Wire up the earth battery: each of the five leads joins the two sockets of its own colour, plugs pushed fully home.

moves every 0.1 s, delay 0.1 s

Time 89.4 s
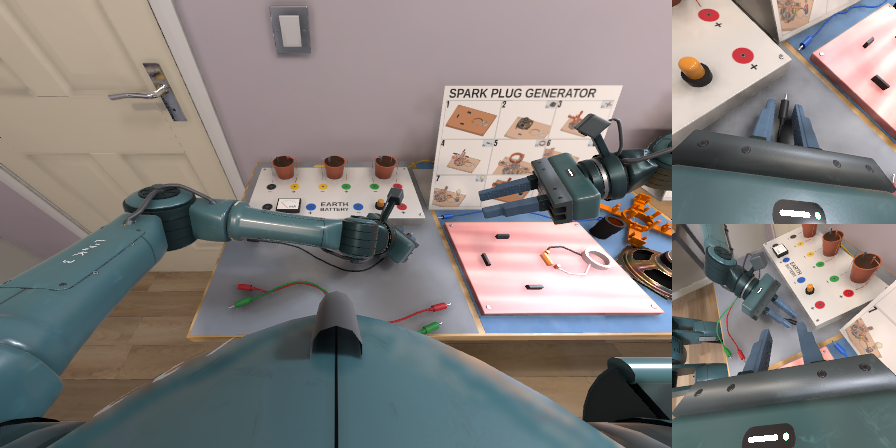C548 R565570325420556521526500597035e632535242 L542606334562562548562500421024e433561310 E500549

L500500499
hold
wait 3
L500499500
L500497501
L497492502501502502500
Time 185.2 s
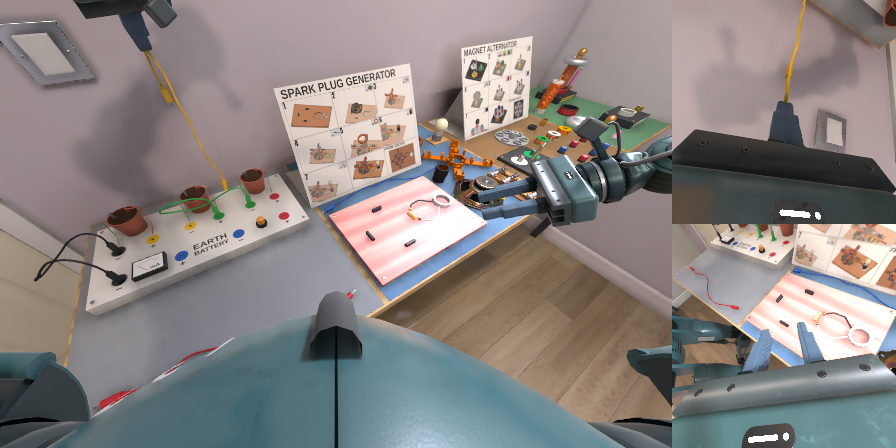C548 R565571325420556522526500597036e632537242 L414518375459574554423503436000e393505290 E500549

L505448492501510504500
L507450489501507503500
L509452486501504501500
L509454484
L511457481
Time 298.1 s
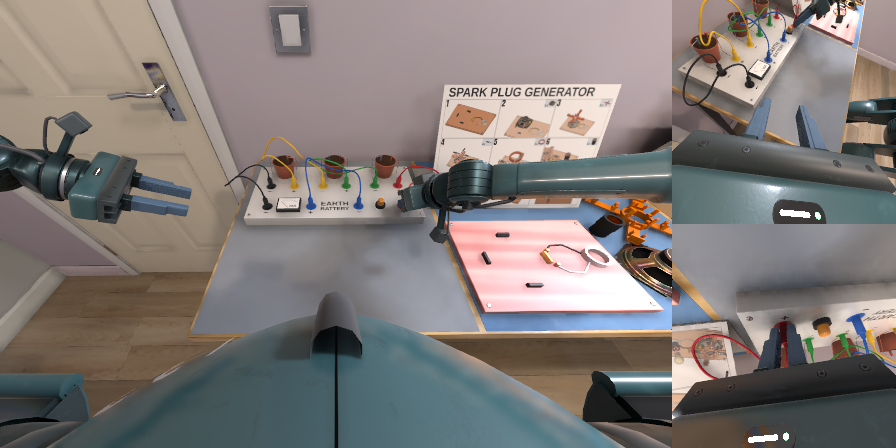C548 R541599356481578560404498473010e612527288 L431570326580556522526501404036e363536242 E500549

hold
hold
R500500500500500500500
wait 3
R500500500500500500526
hold
hold
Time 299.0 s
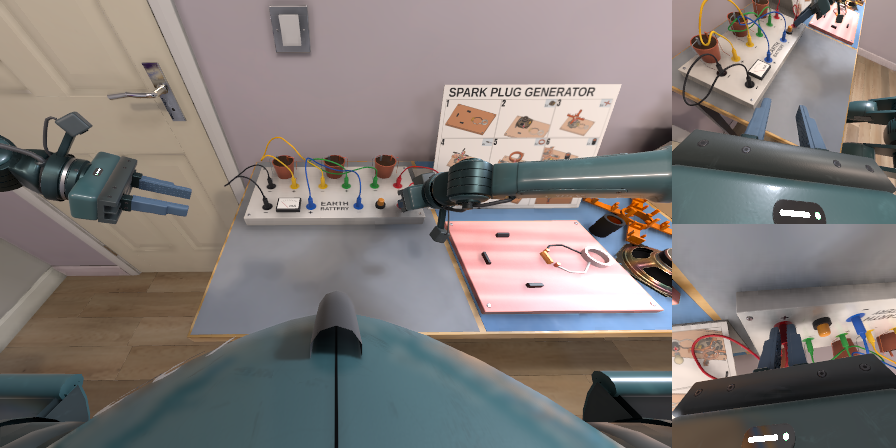C548 R541599356481578560404498473010e612527288 L431570326580556522526501404036e363536242 E500549

hold
hold
hold
hold
R501497499
R501493497501500500500
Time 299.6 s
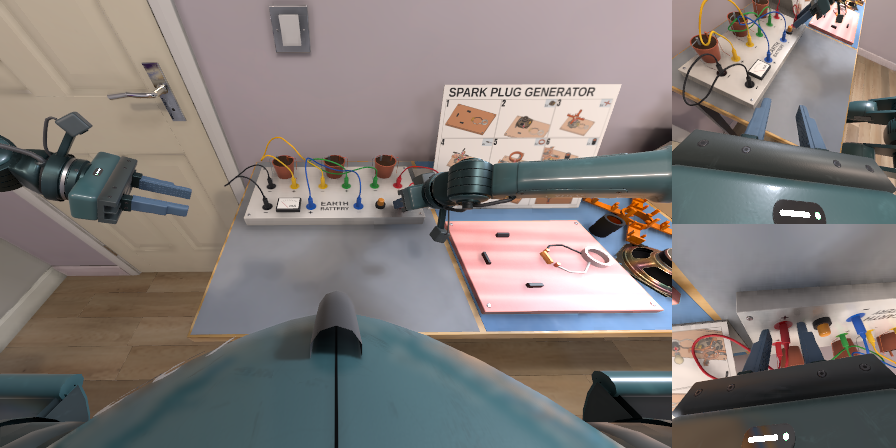C548 R541599356481578560404498473036e612527288 L431570326580556522526501404036e363536242 E500549

R502487493501501500500
R503481489
R505474487498503499500
R506471485495506498500
R506473486491511498500
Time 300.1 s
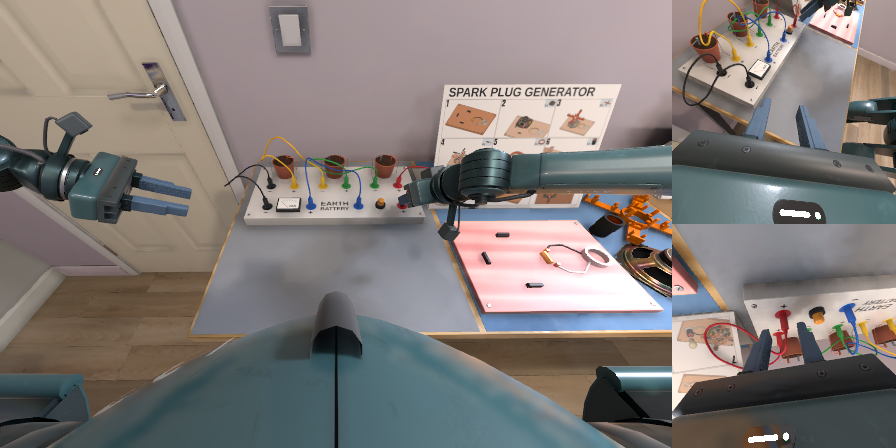C548 R543590351483578560403498475036e615523284 L431570326580556522526501404036e363536242 E500549

R507478488487516498500
R507483490484520498500
R507487490483522499500e483481511
R507490491482522501500
R507492491482523503500
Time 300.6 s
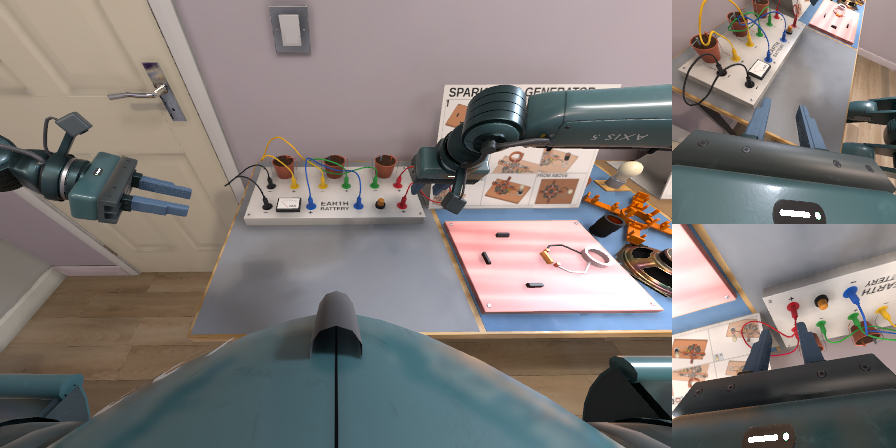C548 R547579345501591541400499506036e610513285 L431570326580556522526501404036e363536242 E500549

R507494491482523505500
R507494491483522506500
R508494491484522508500
R508495491484523509500
R508496491485523510500
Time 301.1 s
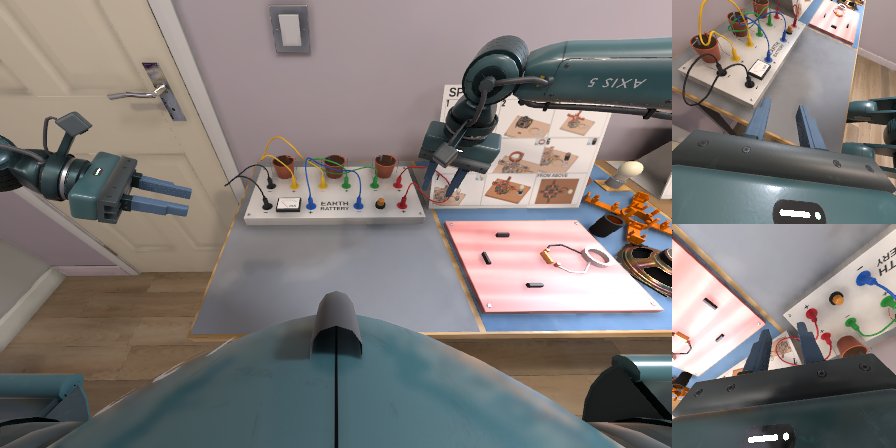C548 R550574340502600509412498547036e608512288 L431570326580556522526501404036e363536242 E500549

R508496491486522511500e509505493
R508496491487522513500e512506489
R508496492488522514500
R508497492490522515500
R508497491491523516500
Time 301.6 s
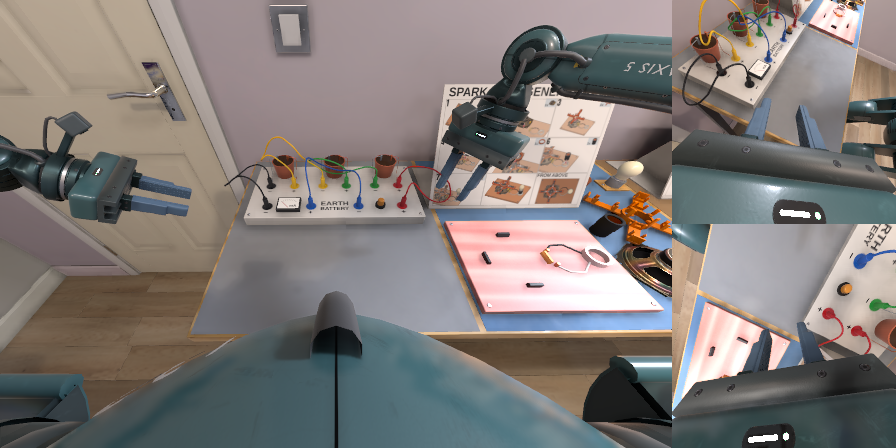C548 R555572335478597486440498580036e613515283 L431569326580556522526501404036e363536242 E500549

R509497491492523516500
R509497492493522517500
R508498492495522518500
R509498492496522518500
R509498492498522518500
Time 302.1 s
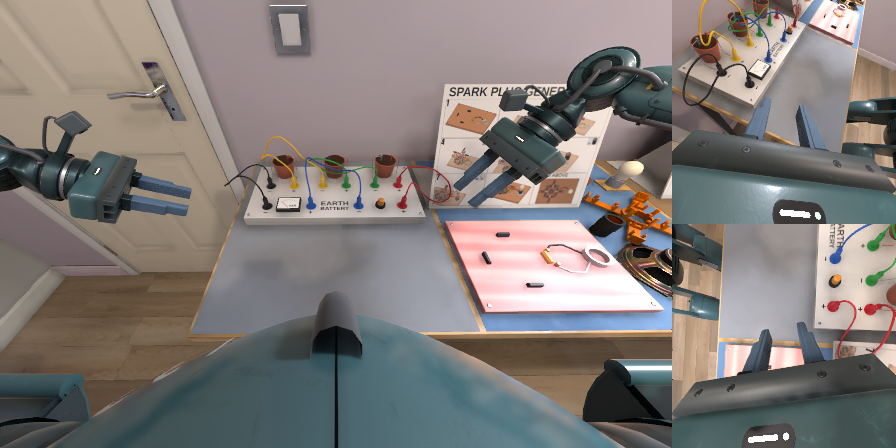C548 R559570330444582490480498598036e624524268 L431569326580556522526501404036e363536242 E500549

R509498492500522518500
R509499493501520517500
R508499494501517514500
R506499495501512510500
R503500497501508507500
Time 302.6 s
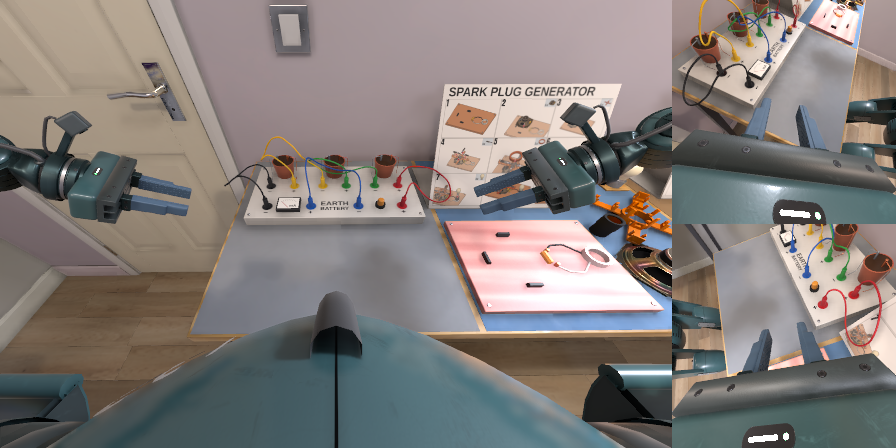C548 R564569327422561516519498598036e632534247 L431569326580556522526501404036e363536242 E500549

R501500499500504504500
hold
hold
hold
hold
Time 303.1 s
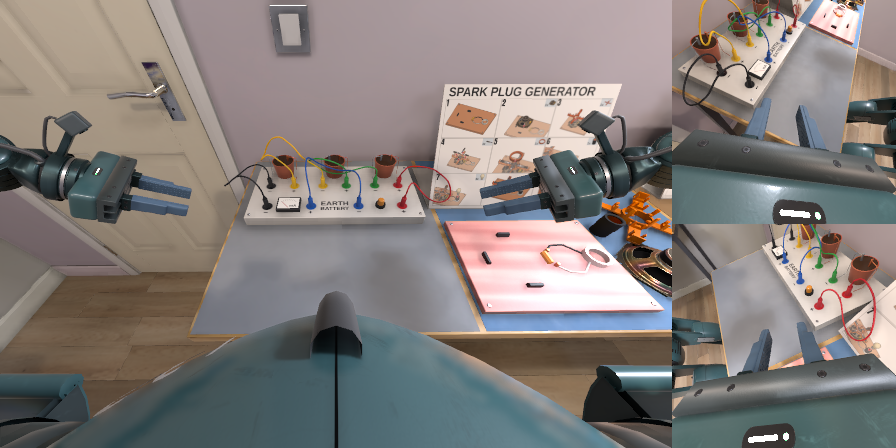C548 R565569326420556522526499596036e632535242 L431569326580556522526501404036e363536242 E500549

hold
hold
hold
hold
hold
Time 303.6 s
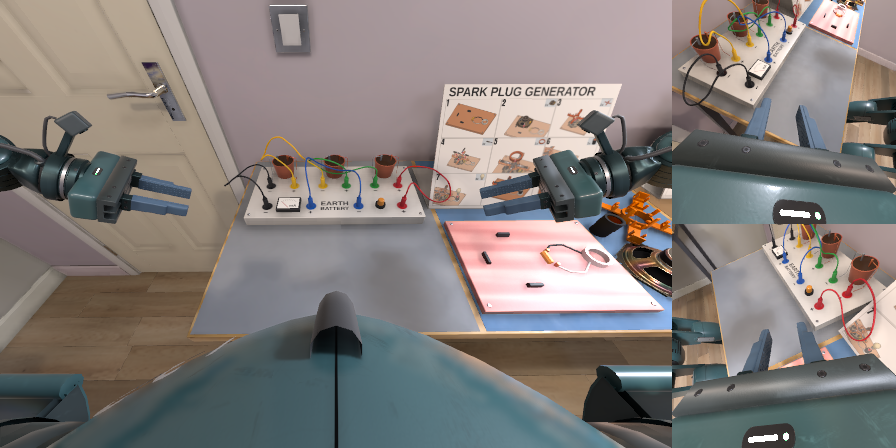C548 R565569326420556522526499596036e632535242 L431569326580556522526501404036e363536242 E500549

done
